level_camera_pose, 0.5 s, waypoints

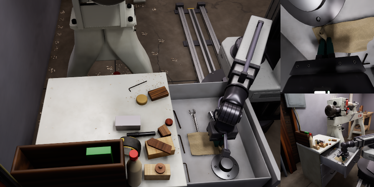R 301 902 500, 1 100 -1, -100 1 -8, 3. Base. Camera 1383, 0 77 63, 100 0 0
R575726375501600499400501492003 B500500500

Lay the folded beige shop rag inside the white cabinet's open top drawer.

R575726375501600499400501492046
